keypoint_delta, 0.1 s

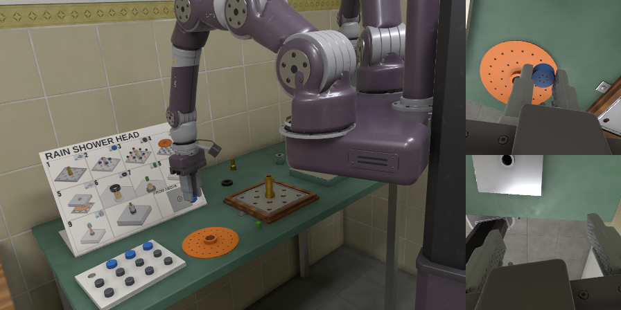R 387 195 1277, 0 100 0, 61 0 79, 94. L -152 397 917, -1 100 -1, 57 1 82, 24. Base. Camera 510, -3 31 95, 100 10 0

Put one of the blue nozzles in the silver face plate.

L543492537487499480515500520 B500500500
